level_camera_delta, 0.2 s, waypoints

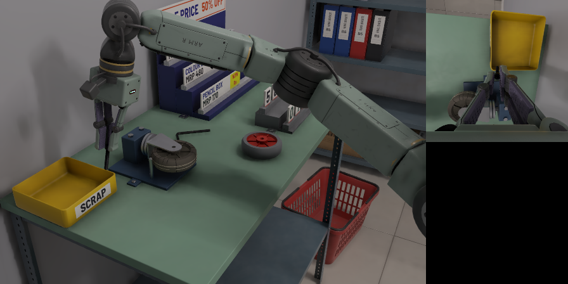R -211 435 800, -19 98 -5, -87 -14 47, 10. Base. Camera 559, 0 48 88, 100 0 0

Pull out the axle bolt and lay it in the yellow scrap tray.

R504538498500500499493 B500500500
